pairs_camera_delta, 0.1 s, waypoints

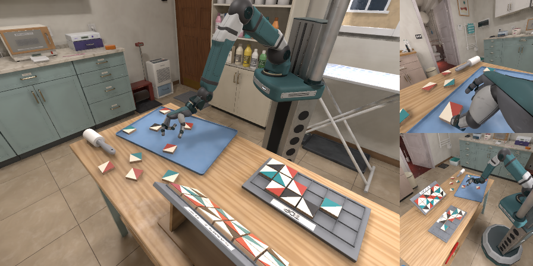R -125 5 850, -17 96 -21, -97 -13 20, 40, tips 15 9 124, 15 84 126, 6 44 74. Base. Camera 554, -1 -82 -58

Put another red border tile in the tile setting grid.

position x=-7 y=+30 z=-14 rotation rx=-0.1 ry=+1.0 rz=+0.6 grip=+1 thumb thumb_x=+0 thumb_y=+0 thumb_z=+0 index index_x=+0 index_y=+0 index_z=+0 middle middle_x=+0 middle_y=+0 middle_z=+0 | base forward=+0 left=+0 turn_left=+0.0
